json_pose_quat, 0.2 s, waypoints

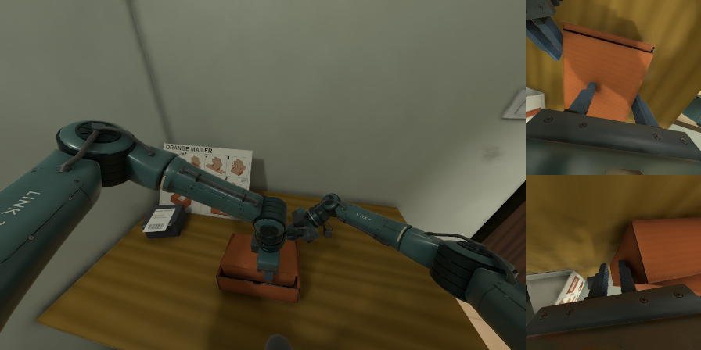R 527 -34 50, -17 74 -65, -97 -22 0, 19. L 398 6 110, 14 -1 -99, -99 8 -14, 61. Base. Head 4 32. Camera 118 6 568, 85 6 -53, 7 -100 0
{"right": {"position": [0.527, -0.034, 0.050], "rotation": [0.263, -0.709, 0.565, 0.329], "gripper": 0.019}, "left": {"position": [0.398, 0.006, 0.110], "rotation": [0.049, -0.677, 0.733, -0.053], "gripper": 0.061}, "base": [0.000, 0.000, 0.000], "head": [0.072, 0.559]}

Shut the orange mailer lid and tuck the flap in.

{"right": {"position": [0.526, -0.034, 0.050], "rotation": [0.264, -0.708, 0.563, 0.334], "gripper": 0.020}, "left": {"position": [0.398, 0.006, 0.108], "rotation": [0.046, -0.677, 0.733, -0.049], "gripper": 0.090}, "head": [0.070, 0.559]}
